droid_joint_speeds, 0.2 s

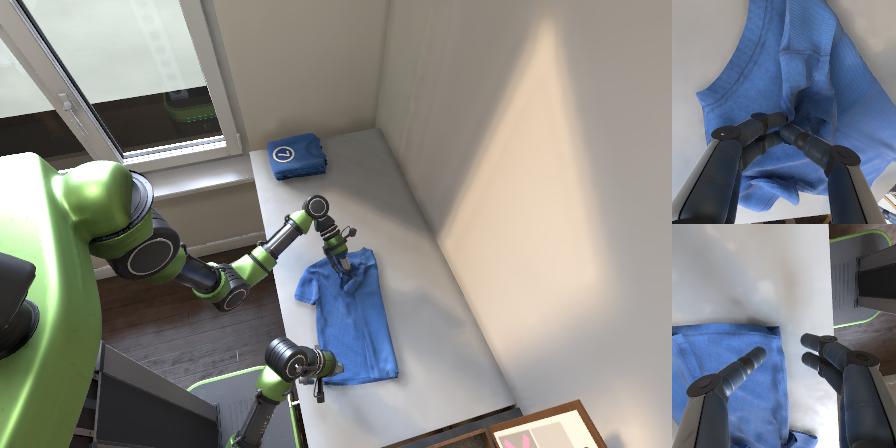R joints -48 -7 121 -31 -88 -132, 363 10 852, 0 0 -100, -99 11 0, 38, tips 0 -28 146, 12 26 147, -12 27 147. L joints 30 8 95 59 -103 96, 506 317 832, 12 -28 -95, 36 -88 30, 0, tips 0 4 141, 12 -6 145, -12 -7 144. Torso joints 609. Base. Camera 342 -212 1925, 15 54 -83, 97 -25 1

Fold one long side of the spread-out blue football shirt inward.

[0.00, 0.00, 0.00, 0.00, 0.00, 0.00, 0.70, 0.000, 0.000, 0.000, 0.000, 0.000, 0.000, 0.000, 0.000, 0.000, -0.07, 0.06, -0.06, -0.06, 0.10, 0.09, 1.00, 0.000, 0.000, 0.000, 0.000, 0.000, 0.000, 0.000, 0.000, 0.000, 0.000, 0.000, 0.000, 0.00]
